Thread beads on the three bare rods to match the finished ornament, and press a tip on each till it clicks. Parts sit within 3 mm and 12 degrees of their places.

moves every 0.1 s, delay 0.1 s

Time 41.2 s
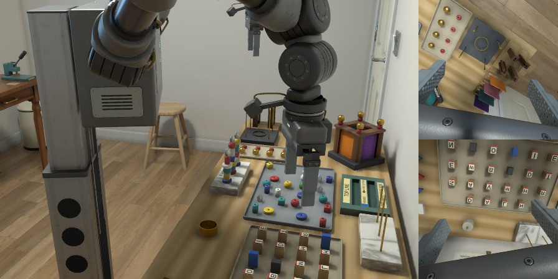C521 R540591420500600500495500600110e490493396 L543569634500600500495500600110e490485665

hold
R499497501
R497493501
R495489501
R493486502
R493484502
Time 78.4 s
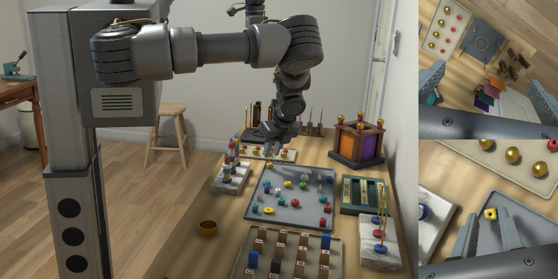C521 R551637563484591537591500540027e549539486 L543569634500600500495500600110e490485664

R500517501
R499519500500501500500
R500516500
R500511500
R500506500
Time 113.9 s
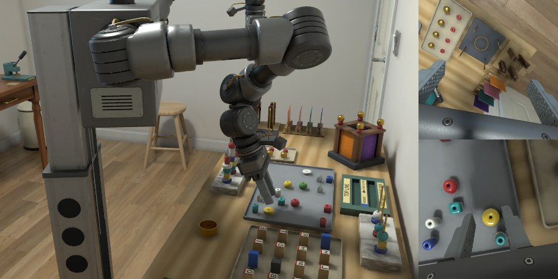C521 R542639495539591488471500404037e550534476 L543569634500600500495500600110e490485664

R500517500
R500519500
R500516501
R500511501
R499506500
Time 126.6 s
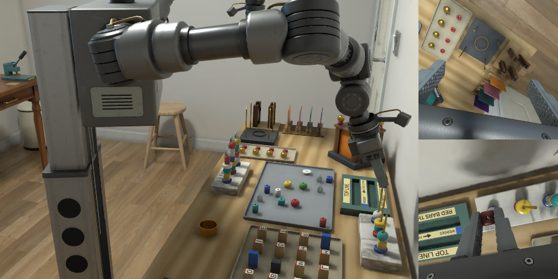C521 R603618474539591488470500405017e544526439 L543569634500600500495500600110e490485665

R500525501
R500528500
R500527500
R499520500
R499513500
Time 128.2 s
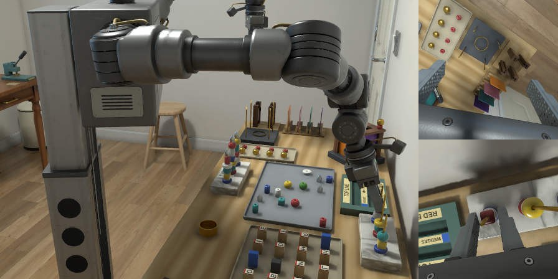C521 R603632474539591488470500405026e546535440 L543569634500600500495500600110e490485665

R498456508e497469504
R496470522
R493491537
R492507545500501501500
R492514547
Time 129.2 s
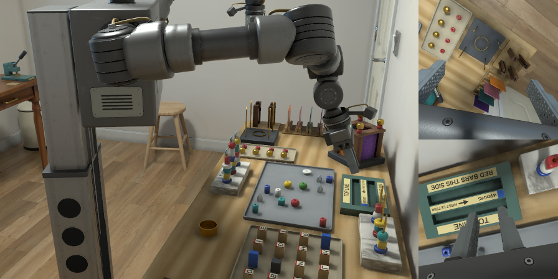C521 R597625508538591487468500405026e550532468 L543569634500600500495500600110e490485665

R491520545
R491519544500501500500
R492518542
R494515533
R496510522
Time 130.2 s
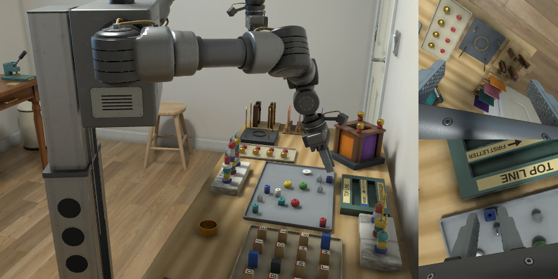C521 R592638538538591486466500406026e546545498 L543569634500600500495500600110e490485665

R500517500
R499520500
R500516500
R500510500
R500505499
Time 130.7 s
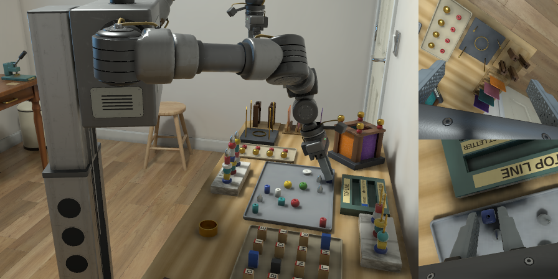C521 R592645538538591486466500406026e546551500 L543569634500600500495500600110e490485665

hold
hold
R500500500500500500487
hold
hold
hold
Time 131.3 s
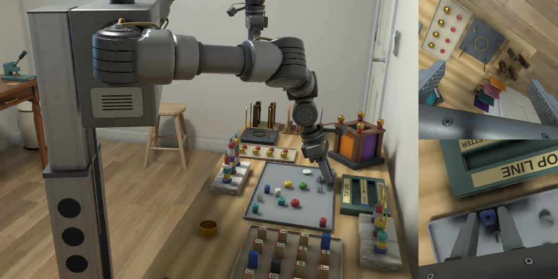C521 R592647538538591486466500406024e545552500 L543569634500600500495500600110e490485665

hold
hold
R500497499500500500494
R500484497
R501470492
R504466477
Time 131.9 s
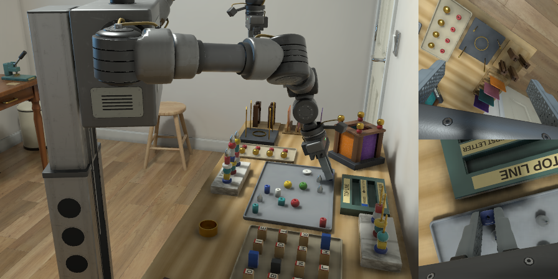C521 R592642537538591486466500406017e546550499 L543569634500600500495500600110e490485665

R505470462500500500500e510470461 Le501500500
R507473454
R507476452500499500500
R507476452
R507476453500499501500
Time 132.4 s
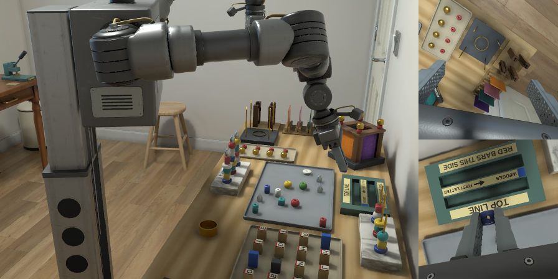C521 R595627516539591487467500406017e550535478 L543569634500600500495500600110e490485665

R507476453
R507477452500499500500
R507480451e492483457
R508483449500499500500e489484456
R508487449
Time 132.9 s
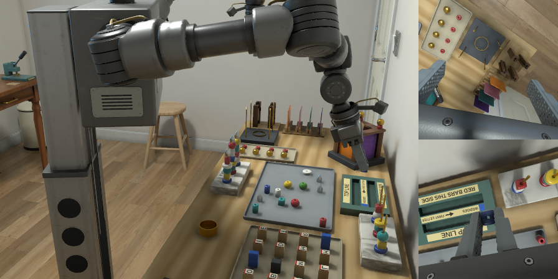C521 R599615490539591487469500405017e548525453 L543569634500600500495500600110e490485665

R508491448
R507496449499499500500
R508499450
R506500460
R504500472
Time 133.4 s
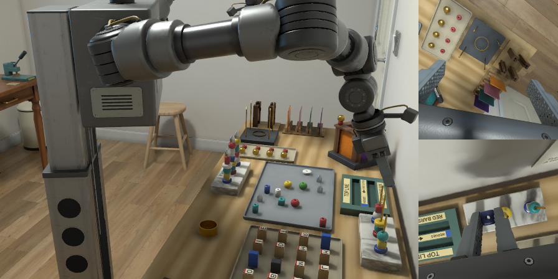C521 R602612463539591487470499405017e541523431 L543569634500600500495500600110e490485665

R502499486
R501499496500500500500
hold
hold
R493500503
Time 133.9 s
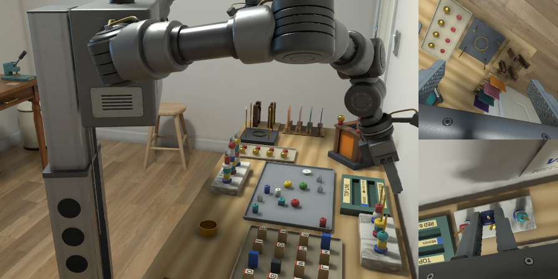C521 R603612458539591488470500405017e538523426 L543569634500600500495500600110e490485665

R487501506
R488503505e499498499
R492506504
R497509502
R499513501
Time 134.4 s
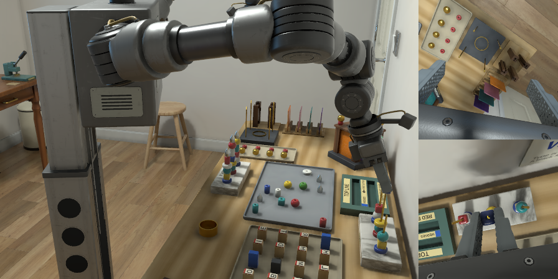C521 R599614460539591488470500405017e538523426 L542569634500600500495500600110e490485665

R500518500
R500525500
R500529500
R500529500
R500523500
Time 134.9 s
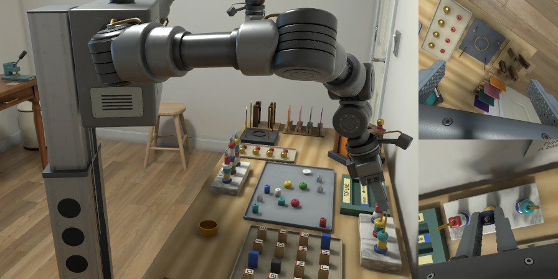C521 R599626460539591487470500405017e540530427 L543569634500600500495500600110e490485665

R499515500
R499507500
hold
hold
R500500500500500500510
R500500500500500500509
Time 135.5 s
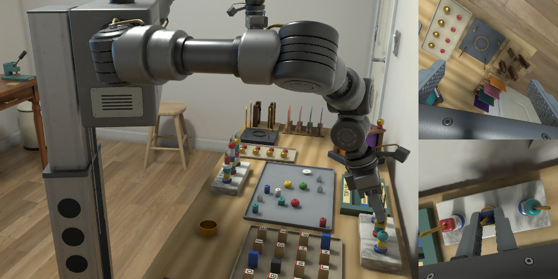C521 R599632460539591488470500405017e540535427 L543569634500600500495500600110e490485665

hold
hold
R500497500e500495501
R500483500e498486499
R500467501e496476498
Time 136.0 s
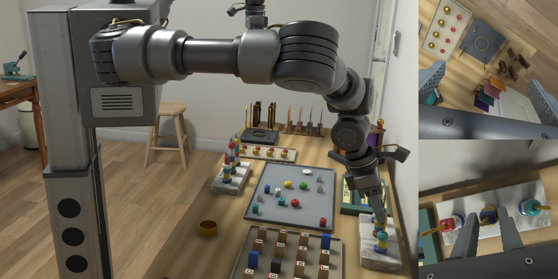C521 R599631460539591488470500405026e540535427 L543569634500600500495500600110e490485665

R499455505
R497455512
R494471528500498500500
R491490543500495501511
R490505550500494501500
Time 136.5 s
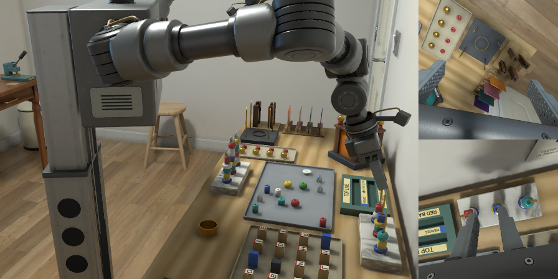C521 R597612466540591488471500404026e539522429 L542569634500600500495500600110e490485665

R489512552500494500500
R489515551500494500500e514507539
R489516550500494500500e512507539
R489516549500494500500e511510541
R490517549500494500500
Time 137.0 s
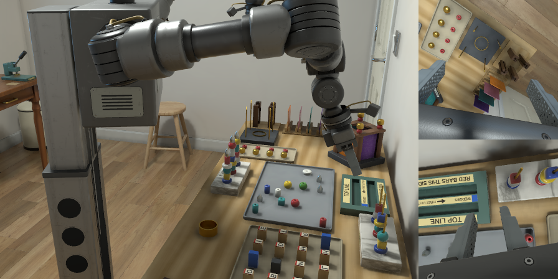C521 R592618493540591492482500402037e547525448 L543569634500600500495500600110e490485665

R490517550500494500500
R489518550501494500500
R489517549501494500500
R489517549500494500500
R489516549500494500500e498513545
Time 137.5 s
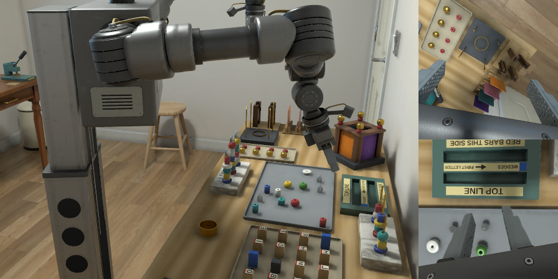C521 R587627520540591497493500400037e550533470 L543569634500600500495500600110e490485665

R490516549500494499500
R490517548500494499500
R490516546500495500500
R491512536501497500500
R494508526501498500500
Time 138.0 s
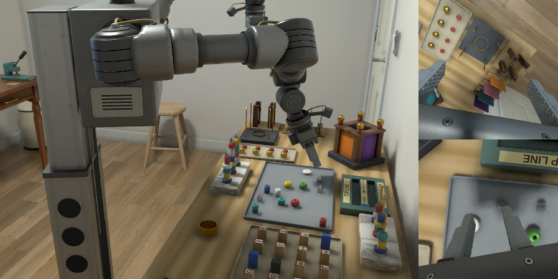C521 R581636546541591501504499400037e548541494 L543569634500600500495500600110e490485665

R497505513
hold
hold
hold
hold
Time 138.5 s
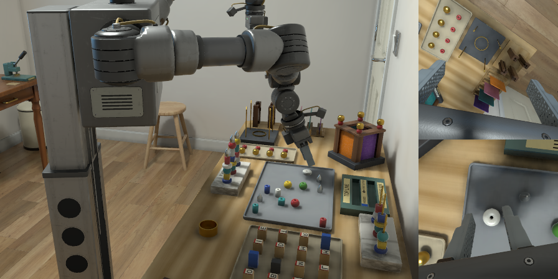C521 R580639553540591502505500400037e546544500 L543569634500600500495500600110e490485665

hold
R500508499
R500516499
R499519499
R500516500
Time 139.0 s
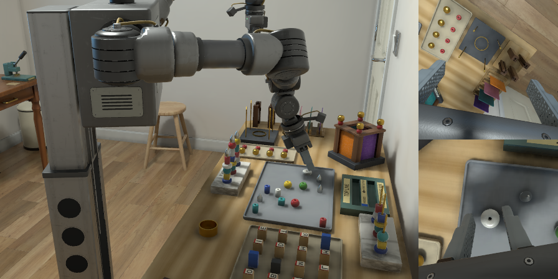C521 R580643553540591502505500400037e546547500 L543569634500600500495500600110e490485665

R500511500
R499506500
hold
hold
R500499500500500500486
hold
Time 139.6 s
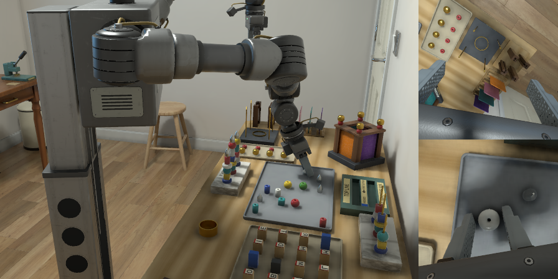C521 R580647553541591502505500400037e545551500 L543569634500600500495500600110e490485665

R500500500
hold
R500497499
R500482499500501500494
R500465498e502471498
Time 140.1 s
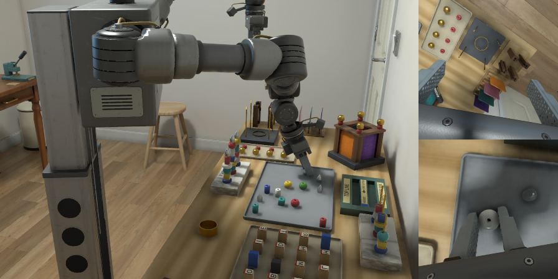C521 R580647553541591502505500400027e545550500 L543569634500600500495500600110e490485665

R501453492500502500500e504462491
R503450484500504500500
R505451475500505500500
R507456468500505500500
R509466459500505501500
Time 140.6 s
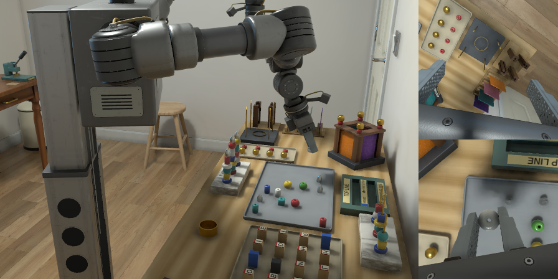C521 R581624546541591500500500400027e548532493 L542569634500600500495500600110e490485665

R511476452499504501500
R511487448499504500500
R512495445500505500500
R512500444500505500500e499495453
R512500444500505500500
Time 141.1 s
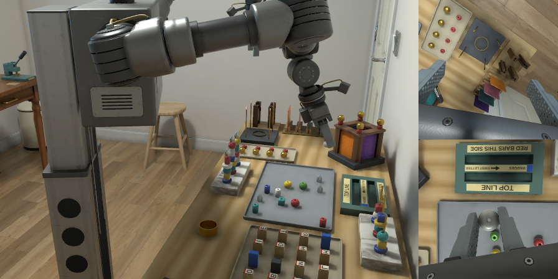C521 R586613521541591497492500400027e549524470 L543569634500600500495500600110e490485665

R511500445500505500500
R512500444500504500500
R512500445500504500500
R511500445500505500500
R511500445499505500500e487500461
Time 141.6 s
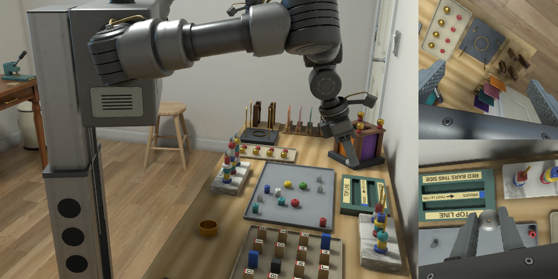C521 R592613491540591493483500401027e546523444 L543569634500600500495500600110e490485665

R512499445499504500500e485499462
R512499446500504500500e484500464
R511500445500505500500e484502467
R511500446500505500500e484503470
R511500447500504499500e484503472
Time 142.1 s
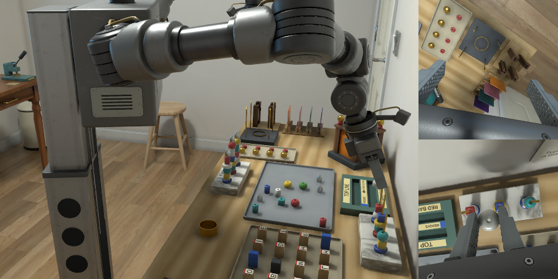C521 R598613462539591490475500403027e537524425 L543569634500600500495500600110e490485665

R509499458500503499500
R506499470
R503500486
hold
hold
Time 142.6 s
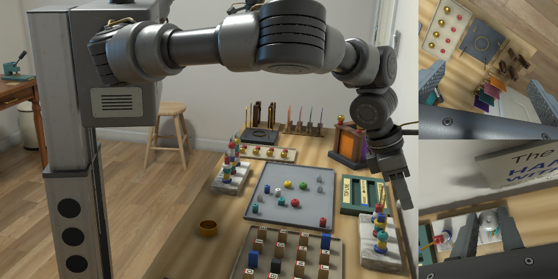C521 R602613442539591488471500404027e531525415 L543569634500600500495500600110e490485665

hold
R493499503
R487500505
R484502506
R485505506
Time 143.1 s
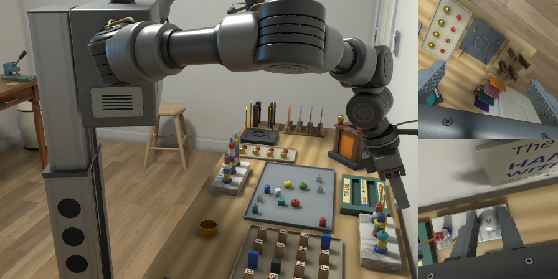C521 R599613443539591488471500404027e531525414 L543569634500600500495500600110e490485665

R490511505
R496515502
R499514500
R500512500
R500510500
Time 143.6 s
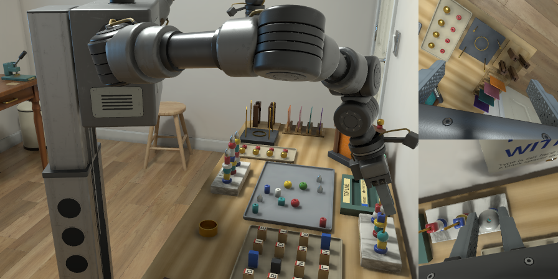C521 R595618445539591488471500404027e531528413 L543569634500600500495500600110e490485665

R500512500
R500518500
R500521500
R500518500
R500512500
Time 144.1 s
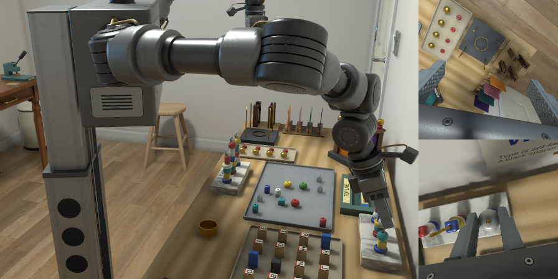C521 R595627445539591488471500404027e532533414 L543569634500600500495500600110e490485665

R499506500
hold
R500500500
R500500500
R500500500500500500510
R500500500500500500509
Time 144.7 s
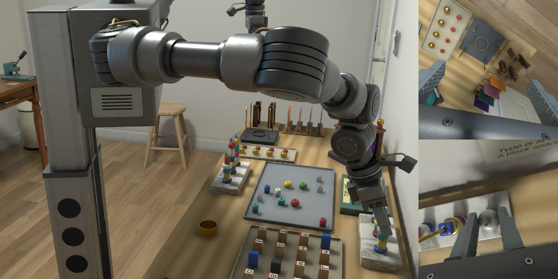C521 R595630445539591488471500404027e532536414 L543569634500600500495500600110e490485665

hold
hold
R499497500
R499483501e499487500
R496469503e497479499
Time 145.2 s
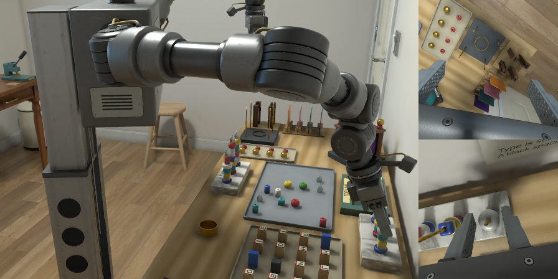C521 R595630445539591488471500404036e532535414 L543569634500600500495500600110e490485665

R483471514500502500500e497479500
R469484524500504501489e502487506
R463496530500505500500e509493515
R461507531500506500500
R459513532500507501500
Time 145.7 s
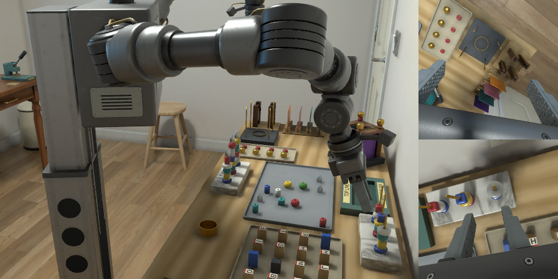C521 R584619454539591486466500406032e533527416 L542569634500600500495500600110e490485665

R459514531500507501500
R459514532500507500500e522504542
R460514532500507500500e523496554
R460514532500507501500e521496560
R459514531500507501500e518496569
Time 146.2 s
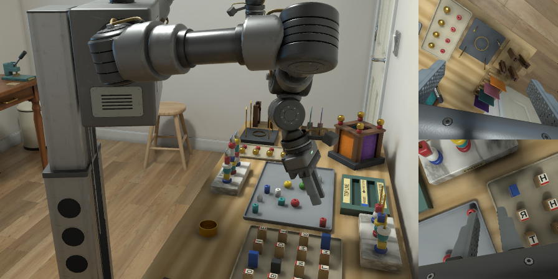C521 R563627471537591482455501411025e543528436 L543569634500600500495500600110e490485665

R459515531500507501500e514500574
R460514531500507500500e508502580
R460514530500508500500e502507578
R462512529500507501500e496512570
R470511523500505501500e493510555
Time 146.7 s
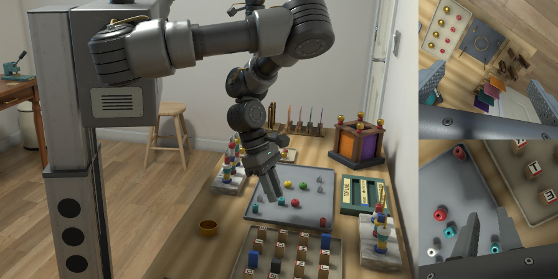C521 R541634488534591477444500417025e550529476 L543569634500600500495500600110e490485665

R479508516e491503543
R489504507e494500523
Re498500506
R500500500
hold
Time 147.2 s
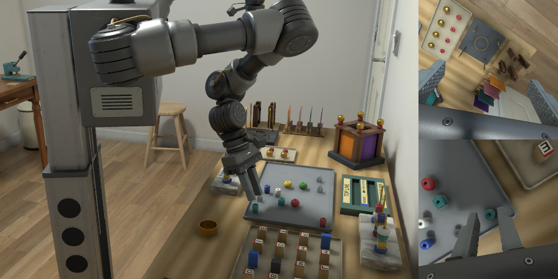C521 R532638495533591475440500420025e547531495 L543569634500600500495500600110e490485665

R500501500
R500508500
R500516500
R500519500
R501517500
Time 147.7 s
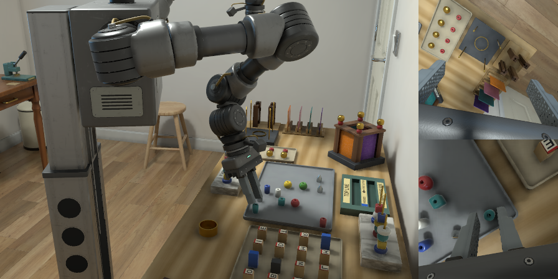C521 R532641496532591476440500420025e547535494 L542569634500600500495500600110e490485665

R500511500
R499505500
R500502500
hold
hold
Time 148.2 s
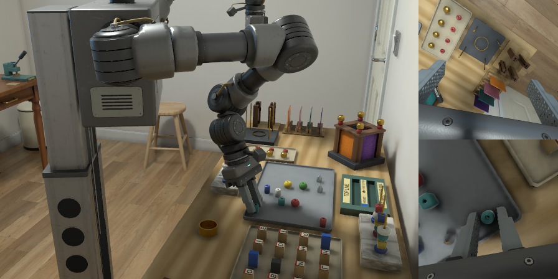C521 R532646496532591476440500420025e548540494 L543569634500600500495500600110e490485665

R500500499500501500486
hold
R500499500
hold
R500497500
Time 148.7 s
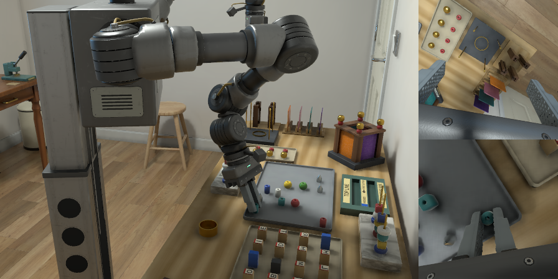C521 R532646495532591475440500420015e548540494 L543569634500600500495500600110e490485665

R504485499500499500500
R510473497500498500495
R523471492500496500500e503462472
R537474488500495500500e503465456
R544477486500494500500e502471447
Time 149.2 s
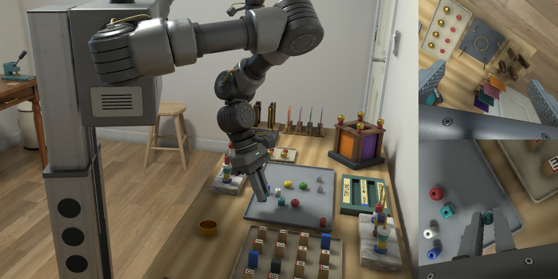C521 R539636493533591477443500418015e548529488 L542569634500600500495500600110e490485665

R547479486500494500500e500481443
R547480485500494500500e498489441
R546479485500493499500
R545479486500493499500e493492454
R546479487500493499500e493499458
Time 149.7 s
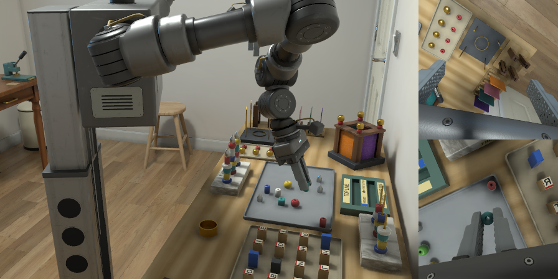C521 R564625485536591480453499412015e547519459 L543569634500600500495500600110e490485665

R546480486500494500500e492497465
R546481485500494500500e492493475
R547482486500493499500e494500479
R547484486500493499500e496507481
R546490486500494500500
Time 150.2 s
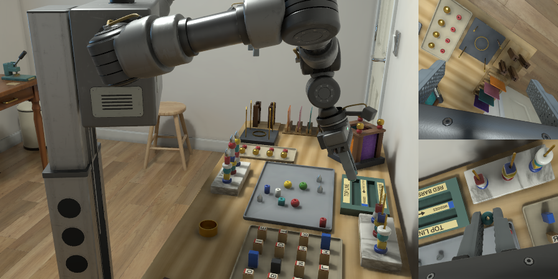C521 R589614478538591485463499407015e543517442 L543569634500600500495500600110e490485665

R546493486500494500500
R537496489500495499500
R525498493
R512499497
hold
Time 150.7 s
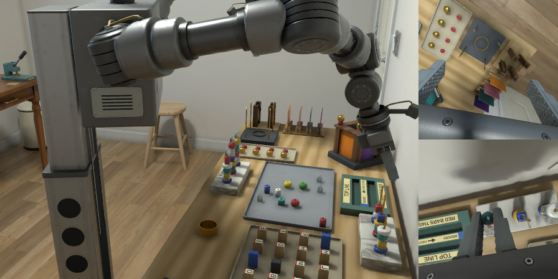C521 R608612471539591488471500404015e543521440 L543569634500600500495500600110e490485665

hold
hold
R493501504
R488502507
R488506506
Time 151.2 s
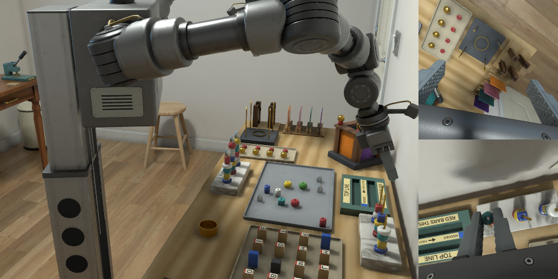C521 R606612472539591488471500404015e543521440 L543569634500600500495500600110e490485665

R492510504
R495512503
R499511501
R500513500
R500516500
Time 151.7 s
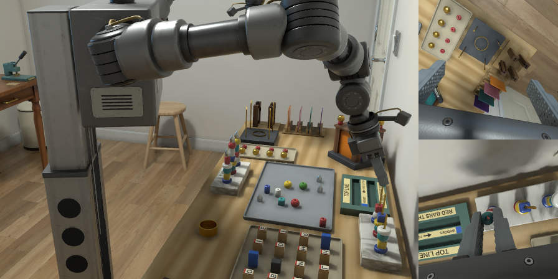C521 R603617474539591488471500404015e544523440 L543569634500600500495500600110e490485665

R500521500
R500525500e503514503
R500522500e503512504
R500514500
R499506500
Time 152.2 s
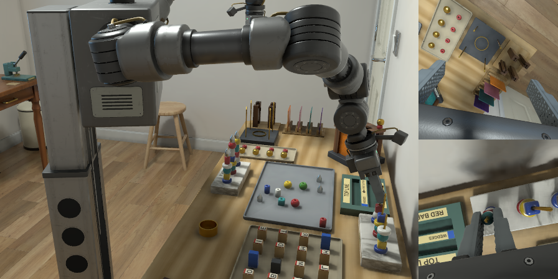C521 R603628474539591488470500404015e546530442 L543569634500600500495500600110e490485665

R499502500
hold
hold
R500500500500500500510
hold
hold
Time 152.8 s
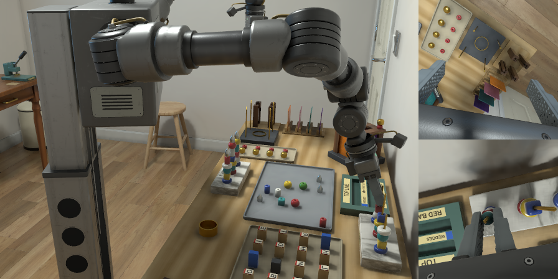C521 R603629474539591488471500404017e546532442 L543569634500600500495500600110e490485665

hold
R500497500
R499483500
R496471500
R482480502
